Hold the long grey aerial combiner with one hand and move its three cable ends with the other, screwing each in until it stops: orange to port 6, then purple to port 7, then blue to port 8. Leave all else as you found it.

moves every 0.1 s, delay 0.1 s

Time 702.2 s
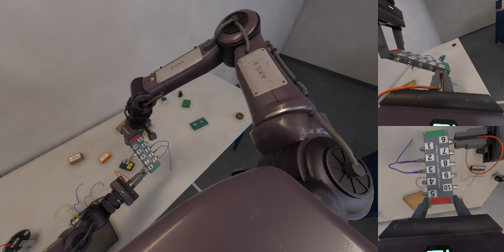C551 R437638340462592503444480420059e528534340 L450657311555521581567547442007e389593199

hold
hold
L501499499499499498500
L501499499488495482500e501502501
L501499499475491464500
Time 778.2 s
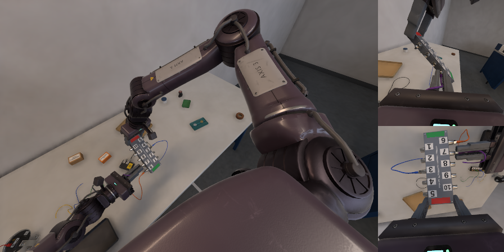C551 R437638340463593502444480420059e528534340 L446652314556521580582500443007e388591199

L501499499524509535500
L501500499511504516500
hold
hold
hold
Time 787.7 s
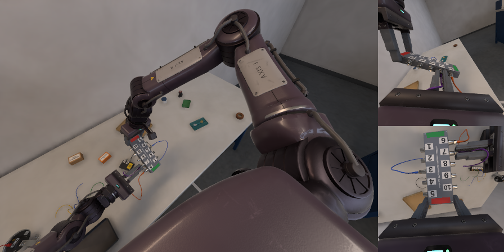C551 R437637340462593502444479420059e528534340 L446652314556521580566547441007e387589203

hold
hold
L501500499500500500510
L501500499500500500507
hold
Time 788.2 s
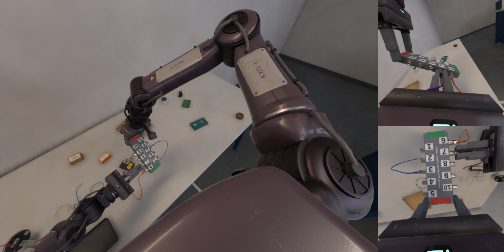C551 R437638340462593503444479420059e528534340 L446652314556521580566547441007e387589203

hold
hold
hold
L501499499492497490500
L501499499479492471500
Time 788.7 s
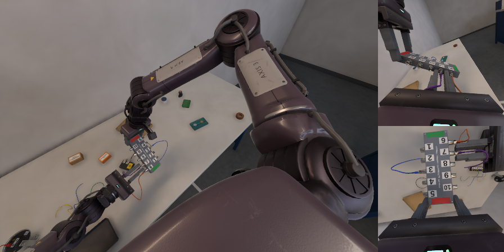C551 R437638340462593502444479420059e528534340 L446653314556521580567545441014e387589203

L501499499470489458500
L501499499467488453500
L501499499467487453500
L501499499467487453500
L501499499467487453500e505507495
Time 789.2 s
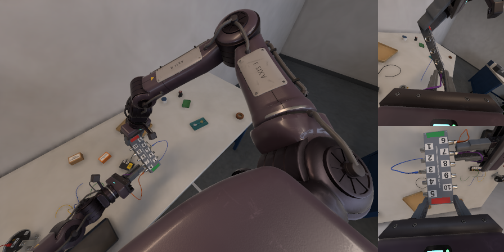C551 R437637340462593502444479420059e528534340 L446653314556521580577450460014e389593198

L501499499467488453500
L501499499466488453500
L501499499466487453500
L501499500467487454500
L501499499467488454500
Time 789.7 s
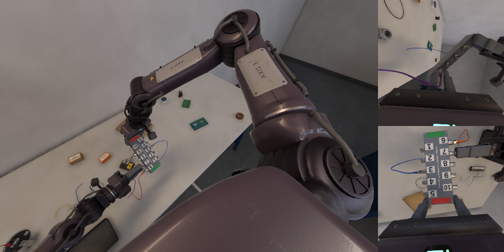C551 R437638340462593502444479420059e528534340 L446652314556521580504403523014e393598193

L501499499467488453500
L501499499467487453500
L501500500467487453500
L501499500467488453500e508509498
L501499499467488453500
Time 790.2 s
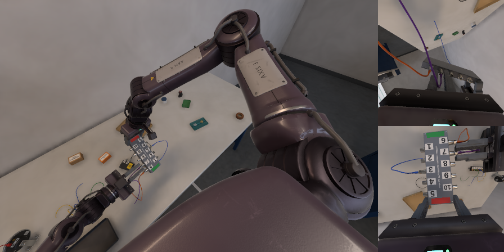C551 R437638340462593503444479420059e528534340 L446653315556521580427466560014e398603190

L501499499467488453500
L501500499467488453500
L501499500466488453500
L501499499466488454500
L501499499467487454500e512510499
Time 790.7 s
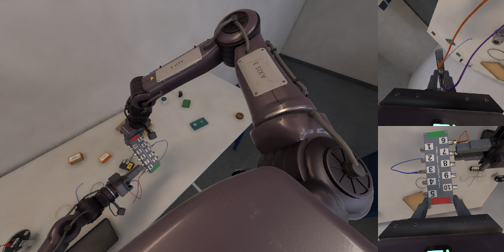C551 R437637340462593502444479420059e528534340 L446652315556521580433568529014e405609187

L501499499467487453500
L501499500467488453500
L501499499467488453500
L501499499467487453500
L501500499467487453500
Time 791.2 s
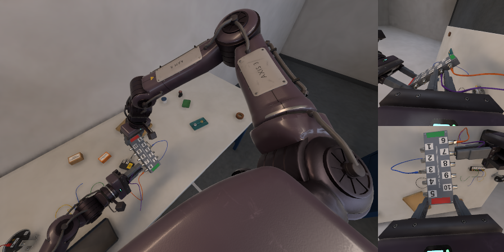C551 R437637340462593502444479420059e528534340 L446652314556521580514593465014e413615186

L501499499467488453500e516509505
L501499499474491464500
L501499500488495483500
hold
hold
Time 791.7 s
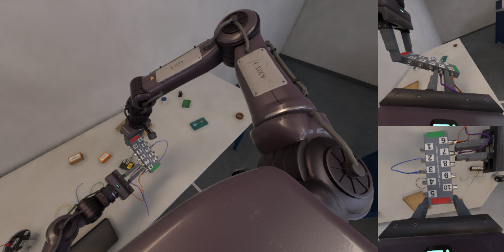C551 R437638340462593502444479420059e528534340 L446652315556521580566546441014e421619186

hold
hold
hold
hold
hold
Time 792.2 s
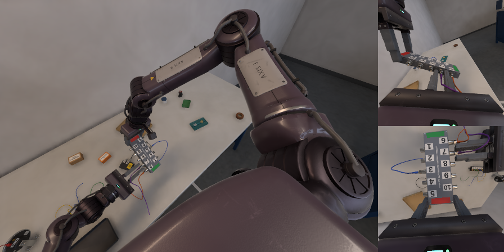C551 R437637340462593502444479420059e528534340 L446652315556521580566547442014e421619186

hold
hold
L501499499500500500486
hold
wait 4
L501499499508503511500
